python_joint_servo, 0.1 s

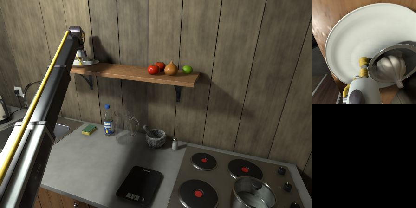R joints -71 113 298 266 0 -112 102, 366 913 500, 1 2 -100, 51 86 2, 0. Torso joints 704. Camera 265 -372 761, 41 82 -40, 90 -44 2
arm.servo_j([-1.239, 1.968, 0.298, 0.266, -0.008, -1.948, 1.776])
arm.gripper.move(0.000)
torso.move(0.704)

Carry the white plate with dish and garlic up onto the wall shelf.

arm.servo_j([-1.238, 1.963, 0.296, 0.264, -0.009, -1.942, 1.775])
arm.gripper.move(0.040)
